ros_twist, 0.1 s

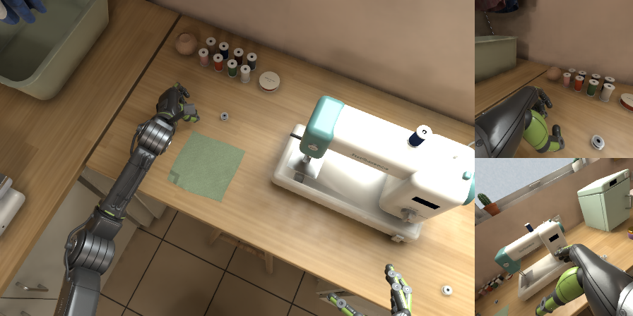R 471 -173 250, 59 66 -46, 75 -66 0, 96, tips 15 -12 123, 21 106 124, 4 106 125, -13 107 122, -28 104 102. L 762 350 30, 51 -31 -80, -64 -76 -11, 22, tips 16 -21 107, 17 -73 108, 6 -44 74, -10 -40 66, -22 -39 60. Camera 349 15 980, 32 15 -94, 43 -90 0

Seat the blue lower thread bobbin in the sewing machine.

right_twist: {linear: {x: 0.000, y: 0.000, z: 0.000}, angular: {x: 0.00, y: 0.00, z: 0.00}}
right_gripper: {position: 0.096}
right_thumb: {thumb_x: 0.000, thumb_y: 0.000, thumb_z: 0.000}
right_index: {index_x: 0.000, index_y: 0.000, index_z: 0.000}
right_middle: {middle_x: 0.000, middle_y: 0.000, middle_z: 0.000}
right_ring: {ring_x: 0.000, ring_y: 0.000, ring_z: 0.000}
right_little: {little_x: 0.000, little_y: 0.000, little_z: 0.000}
left_twist: {linear: {x: -0.018, y: -0.113, z: 0.008}, angular: {x: 0.00, y: 0.00, z: 0.00}}
left_gripper: {position: 0.023}
left_thumb: {thumb_x: 0.000, thumb_y: 0.000, thumb_z: 0.000}
left_index: {index_x: 0.000, index_y: 0.000, index_z: 0.000}
left_middle: {middle_x: 0.000, middle_y: 0.000, middle_z: 0.000}
left_ring: {ring_x: 0.000, ring_y: 0.000, ring_z: 0.000}
left_little: {little_x: 0.000, little_y: 0.000, little_z: 0.000}
